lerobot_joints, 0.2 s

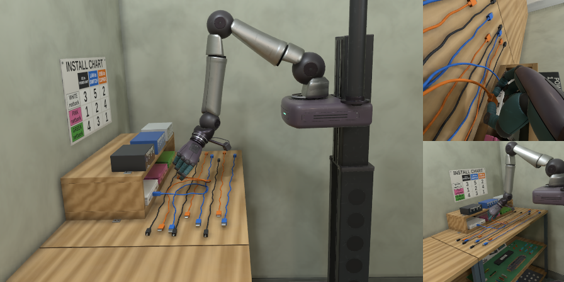R joints 3 62 5 110 -56 -40 -42, 531 120 64, 56 -3 -83, 4 100 0, 4, tips 19 33 107, 19 59 108, 7 45 62, -10 43 56, -22 42 51. Torso joints 847. Base. Camera 341 1432 496, 5 -97 -22, -100 -4 -5
{"j1.pos": 3.1, "j2.pos": 61.5, "j3.pos": 5.2, "j4.pos": 109.8, "j5.pos": -56.3, "j6.pos": -39.7, "j7.pos": -42.4, "grip.pos": 5, "thumb_x.pos": 18.7, "thumb_y.pos": 32.9, "thumb_z.pos": 106.6, "index_x.pos": 18.7, "index_y.pos": 59.5, "index_z.pos": 108.3, "middle_x.pos": 6.6, "middle_y.pos": 45.2, "middle_z.pos": 62.5, "ring_x.pos": -10.2, "ring_y.pos": 43.3, "ring_z.pos": 55.9, "little_x.pos": -21.8, "little_y.pos": 41.7, "little_z.pos": 51.2, "t1.pos": 847.1, "forward.pos": 0.0, "left.pos": 0.0, "turn_left.pos": 0.0}

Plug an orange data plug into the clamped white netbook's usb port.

{"j1.pos": 1.7, "j2.pos": 65.5, "j3.pos": 6.5, "j4.pos": 103.2, "j5.pos": -59.7, "j6.pos": -37.6, "j7.pos": -39.3, "grip.pos": 0, "thumb_x.pos": 19.2, "thumb_y.pos": 38.4, "thumb_z.pos": 104.4, "index_x.pos": 19.6, "index_y.pos": 53.4, "index_z.pos": 105.4, "middle_x.pos": 6.6, "middle_y.pos": 44.4, "middle_z.pos": 63.1, "ring_x.pos": -10.5, "ring_y.pos": 42.9, "ring_z.pos": 55.9, "little_x.pos": -21.1, "little_y.pos": 40.9, "little_z.pos": 51.8, "t1.pos": 847.1, "forward.pos": 0.0, "left.pos": 0.0, "turn_left.pos": 0.0}
